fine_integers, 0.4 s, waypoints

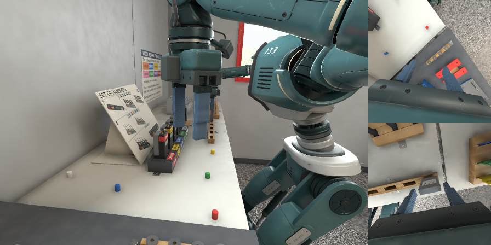R 287 -544 114, 0 0 -100, 0 -100 0, 67. L 327 395 252, 0 0 -100, -56 83 0, 67. Base. Camera 288 727 346, 13 -96 -26, -99 -14 2
28681,-54441,11441,31408,-1,21,6743,32695,39514,25166,-9266,29981,61,6655,0,0,0

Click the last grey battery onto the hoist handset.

28728,-54375,9067,31411,140,32,6743,32690,39508,25179,-9268,29983,64,6655,17,11,1
